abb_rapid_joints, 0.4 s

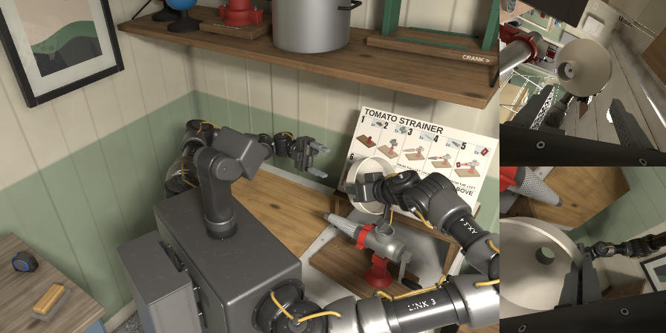R joints 109 35 -88 119 -33 14 -62, 459 16 357, 3 85 -52, -97 15 19, 3. L joints 83 62 -100 99 21 52 13, 538 216 308, 3 -99 13, 21 14 97, 75. Torso joints 732. Base. Camera -235 -622 1076, 42 71 -56, 84 -54 -6
T_ROB_R: MoveAbsJ [109.2,35.4,-88.1,118.6,-32.8,14.5,-62.4], vmax, fine, tool0;
T_ROB_R: g_MoveTo 2.6;
T_ROB_L: MoveAbsJ [83.3,61.8,-100.0,98.6,20.6,52.0,13.0], vmax, fine, tool0;
T_ROB_L: g_MoveTo 75.4;
Set_torso [731.8];
Set_base [0.0,0.0,0.0];

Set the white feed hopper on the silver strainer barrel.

T_ROB_R: MoveAbsJ [121.3,29.3,-92.1,114.5,-45.5,23.2,-58.3], vmax, fine, tool0;
T_ROB_R: g_MoveTo 0.0;
T_ROB_L: MoveAbsJ [83.3,61.9,-100.0,98.7,20.5,52.0,13.0], vmax, fine, tool0;
